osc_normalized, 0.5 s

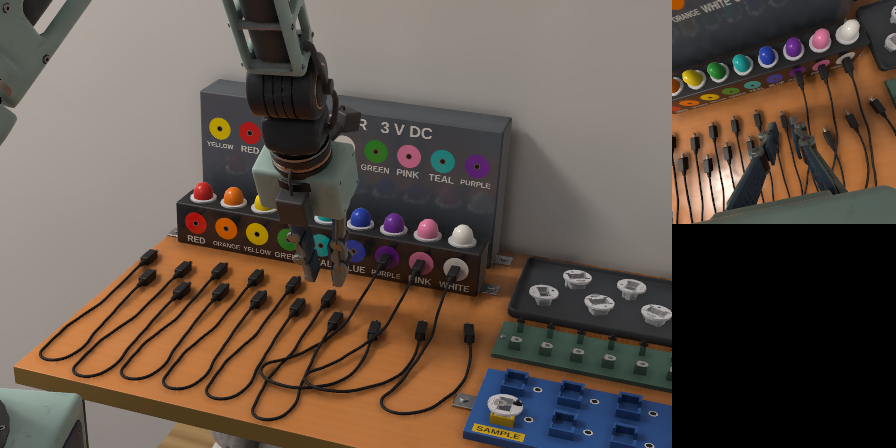R 590 -225 60, 41 -11 -91, -25 -97 0, 22. Camera -472 -319 610, 90 7 -42, 9 -100 2

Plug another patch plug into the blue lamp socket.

[0.029, -0.006, -0.131, 0.000, -0.001, -0.007, 0.68]
